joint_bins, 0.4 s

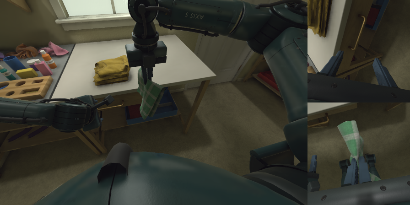R joints 102 28 -86 100 -80 97 73, 437 -77 965, 3 0 -100, 1 -100 0, 5. L joints 105 37 -125 131 37 -71 27, 451 138 834, 67 0 -74, -74 -11 -66, 68. Torso joints 299. Base. Head -14 48. Camera 105 -19 1224, 64 -16 -75, -24 -97 0

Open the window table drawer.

124 141 127 124 127 128 111 5 105 107 123 89 107 143 120 125 127 128 128 128 128 128
